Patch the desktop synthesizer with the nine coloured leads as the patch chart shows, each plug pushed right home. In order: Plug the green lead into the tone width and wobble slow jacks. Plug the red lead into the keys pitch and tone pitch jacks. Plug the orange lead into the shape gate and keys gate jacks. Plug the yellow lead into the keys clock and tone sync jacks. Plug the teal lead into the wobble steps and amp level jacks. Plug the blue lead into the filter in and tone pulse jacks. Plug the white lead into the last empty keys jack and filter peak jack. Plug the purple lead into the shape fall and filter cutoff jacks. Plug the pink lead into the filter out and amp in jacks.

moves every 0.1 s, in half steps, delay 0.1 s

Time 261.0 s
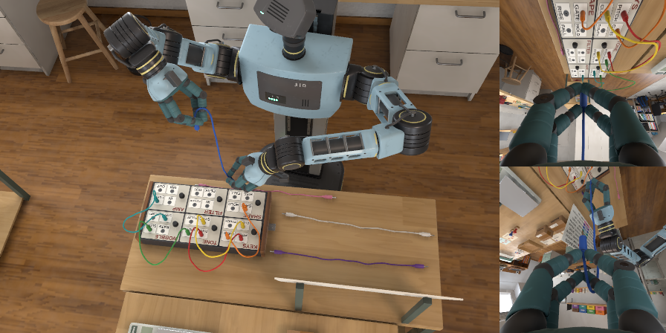C561 R457706394551576461561500579001t519492631i519510631m481506630r481494630e428722464 L471781395433574509487500401000t519504631i519493632m481492630r481511630e582745407

hold
B500499500
B502491500
B504477501
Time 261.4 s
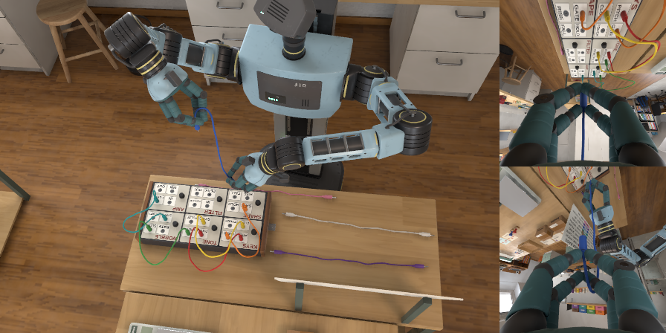C561 R457706394551577461561500579001t519492631i519510631m481506630r481494630e427722464 L471781395433574509487500401000t519504631i519493632m481492630r481511630e582745407

B507463502
R482502505 B509454502
B509454501
B507462501
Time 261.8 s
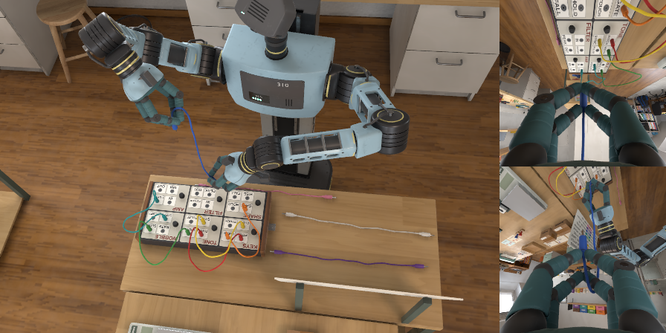C561 R441706395551576461560500580001t519492631i519510631m481506630r481494630e414722465 L455781396433574509487500401000t519504631i519493632m481492630r481511630e568745408

B504477501
hold
hold
hold
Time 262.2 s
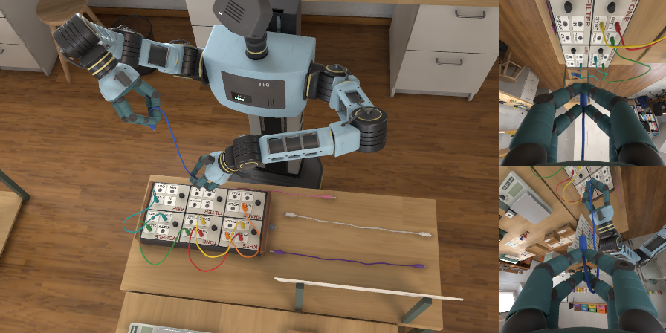C561 R433706395552576461560500580001t519492631i519510631m481506630r481494630e403722466 L447781397433574508487500401000t519504631i519493632m481492630r481511630e559745409

hold
hold
hold
hold
